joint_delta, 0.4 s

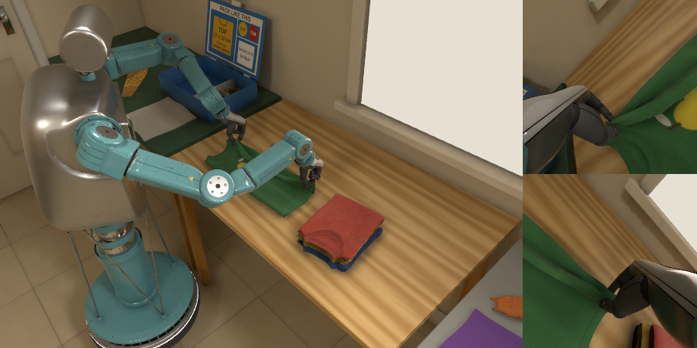R joints 66 25 -43 59 50 -71 -4, 658 -240 40, -17 -7 -98, 91 38 -18, 0, tips 16 39 123, 16 57 124, 6 45 63. L joints 97 24 -109 102 55 -77 108, 515 101 43, -17 -6 -98, -92 -35 18, 0, tips 15 -38 122, 16 -58 124, 6 -45 63. Torso joints 239. Base. Camera 196 -1210 989, 23 73 -64, 93 -35 -7

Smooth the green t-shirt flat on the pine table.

R527460492413496520469501t501505498i501494498m500500500 L487502502460504528469500t500497499i500503499m500501501
